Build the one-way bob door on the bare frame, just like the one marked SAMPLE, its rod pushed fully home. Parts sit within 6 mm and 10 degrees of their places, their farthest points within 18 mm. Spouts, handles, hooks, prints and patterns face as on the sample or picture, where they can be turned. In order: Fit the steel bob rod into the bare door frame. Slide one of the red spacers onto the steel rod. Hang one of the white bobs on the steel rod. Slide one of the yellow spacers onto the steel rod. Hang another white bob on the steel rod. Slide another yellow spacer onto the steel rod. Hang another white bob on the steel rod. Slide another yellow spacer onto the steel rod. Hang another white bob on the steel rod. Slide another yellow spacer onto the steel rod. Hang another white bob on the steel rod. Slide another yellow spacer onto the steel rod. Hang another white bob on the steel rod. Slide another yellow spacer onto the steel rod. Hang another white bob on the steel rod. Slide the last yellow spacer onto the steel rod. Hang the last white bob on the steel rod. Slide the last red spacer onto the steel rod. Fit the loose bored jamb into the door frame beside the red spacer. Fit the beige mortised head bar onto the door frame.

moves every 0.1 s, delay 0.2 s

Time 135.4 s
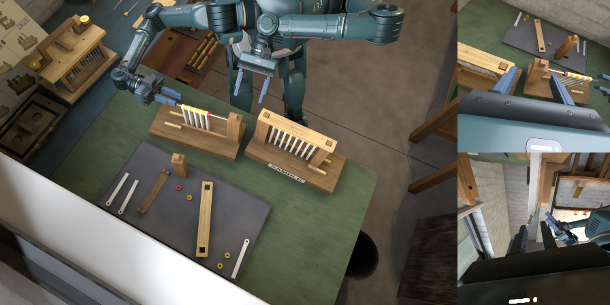C568 R462717386591499460539530587028e435720480 L519705379475567430405499532067e604652403

R490468500491497516500e489486488
R495477489491497516500e487487482
R502488478491497516500e487491477
R509499468491497516500e486490470
R514507461491497516500e487490469
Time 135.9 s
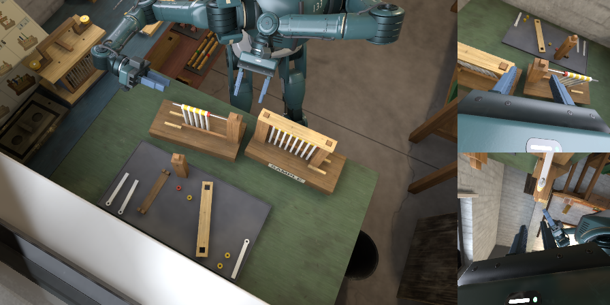C568 R456701386591517463524549584028e429710476 L519705379475567430405499532067e604652403

R516510458491497516500
R516510457491498516500
R516511456491498517500
R515511456491498517500
R515511456491498517500e496483462
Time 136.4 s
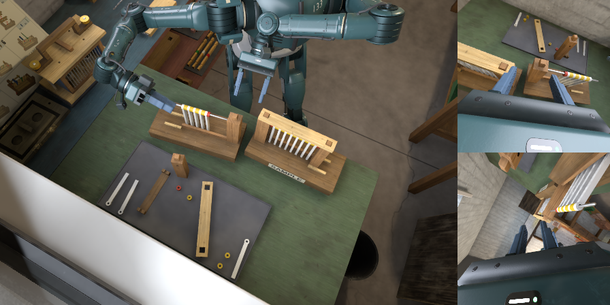C568 R463703366585538464501567574028e422703458 L519705379475567430405499532067e604652403

R515510456491497516500e499485460
R514509456490497516500
R514510456490498517500
R515511456491498517500
R515510456491498517500
